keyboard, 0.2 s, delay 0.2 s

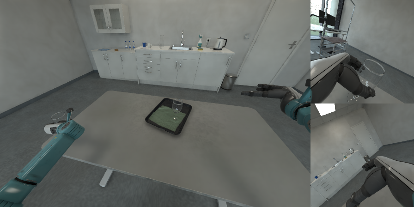R 394 201 366, -44 27 86, 89 0 45, 96, tips 15 -12 123, 21 106 124, 4 106 125. L -542 442 414, -41 46 79, 89 0 46, 62, tips 15 -3 125, 21 -80 126, 4 -81 126. Camera 557, 0 59 81, 100 0 0

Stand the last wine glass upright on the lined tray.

L> x21 thumb 0 -5 -1 index 0 5 -1 middle 0 3 -1
